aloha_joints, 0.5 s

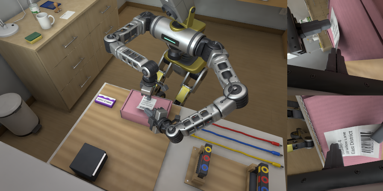R joints 92 -1 -86 86 -89 94 156, 381 89 826, 0 0 -100, 93 36 0, 0. L joints 97 49 -121 80 -4 70 -44, 456 140 836, -22 -91 -34, 49 20 -85, 0. Torso joints 249. Base. Camera 840 471 1595, -46 -42 -78, -67 74 -1
[1.701, 0.855, -2.105, 1.397, -0.067, 1.219, -0.767, 0.00, 1.600, -0.017, -1.498, 1.504, -1.547, 1.646, 2.722, 0.00, 0.249, 0.000, 0.000, 0.000]

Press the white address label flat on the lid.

[1.695, 0.852, -2.104, 1.391, -0.068, 1.219, -0.771, 0.13, 1.579, -0.015, -1.515, 1.507, -1.565, 1.624, 2.721, 0.00, 0.249, 0.000, 0.000, 0.000]
